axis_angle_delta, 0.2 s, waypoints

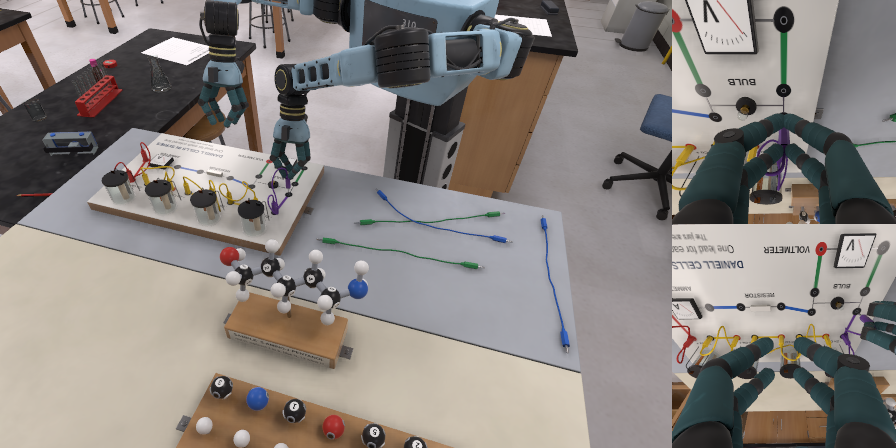R 451 -252 1048, 28 13 -95, -41 91 1, 19, tips 19 -18 131, 19 18 131, -19 18 131, -19 -18 131. L 391 -94 940, 25 13 -96, -41 91 1, 0, tips 19 5 130, 19 -5 130, -19 -8 131, -19 9 131. Base. Camera 954 539 1585, -54 -46 -70, -66 75 2

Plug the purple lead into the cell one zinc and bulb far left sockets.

right position: 0.0 0.0 0.0; gripper: 2.0; thumb: 0.0 0.0 0.0; index: 0.0 0.0 0.0; middle: 0.0 0.0 0.0; ring: 0.0 0.0 0.0
left position: 0.0 0.0 -0.9; rotation: -0.17 0.98 -0.04 0.4; gripper: 0.0; thumb: 0.0 -1.0 -0.5; index: 0.0 1.7 -0.9; middle: 0.0 1.9 -0.9; ring: 0.0 -2.0 -1.0
base: 0.0 0.0 0.0
